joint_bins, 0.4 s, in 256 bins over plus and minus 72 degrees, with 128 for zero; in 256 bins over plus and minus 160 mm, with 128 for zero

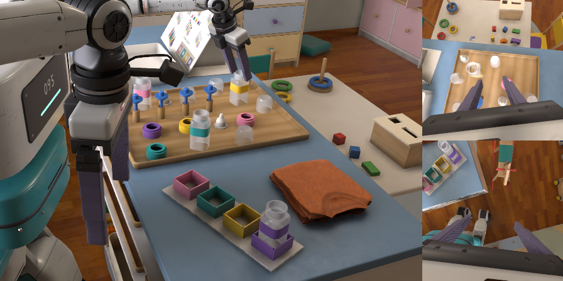R joints -12 134 45 123 -40 85 -127, 301 -219 323, 0 0 -100, 0 -100 0, 128. L joints 77 82 -71 79 -107 77 38, 489 652 155, 31 26 -92, 65 -76 0, 58. Torso joints 298. Base. Camera 452 -757 760, -2 85 -52, 100 6 5

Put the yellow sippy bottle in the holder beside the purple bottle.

128 128 128 128 128 128 128 255 135 125 122 100 135 122 104 116 129 128 128 128
